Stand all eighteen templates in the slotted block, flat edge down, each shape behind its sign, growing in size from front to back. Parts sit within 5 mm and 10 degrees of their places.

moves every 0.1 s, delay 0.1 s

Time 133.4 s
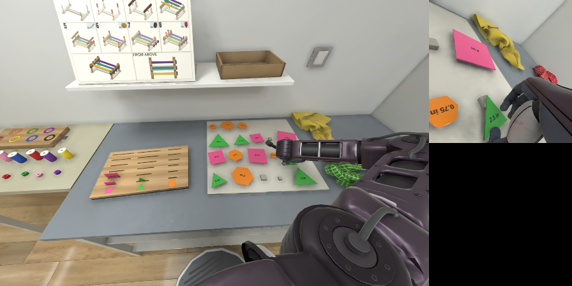C547 R583635347512599507585486551015t514519591i514556592m505537562r492534556l482533550e598558291 E472547

Rt500503500i500495500
Rt500503500i500495500
Rt500503500i500495500
Rt500504500i500495500
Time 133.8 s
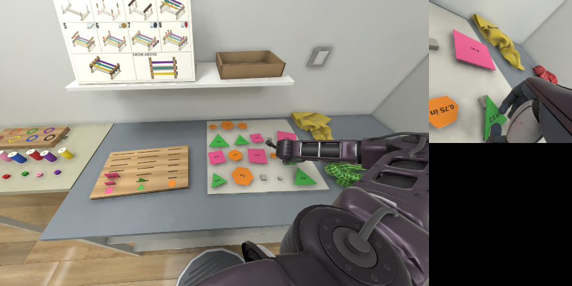C547 R583635347512599507585486551008t514523590i515550592m505537562r492534556l482533550e598558291 E472547

Rt500504500i501495500
Rt500504500i501495500
Rt500503500
Ri500499500
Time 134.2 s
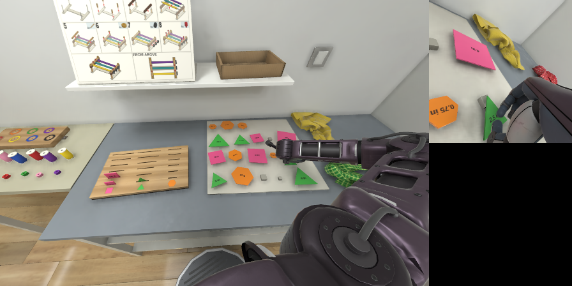C547 R583635347512599507585486551000t515528591i516545592m505537562r492534556l482533550e598558291 E472547

R500500500499502502500t499489500i497518500
R501500501498504504500t499481502i497525501
R503500503497506506500
R503501503496507507500t499488501i499513500
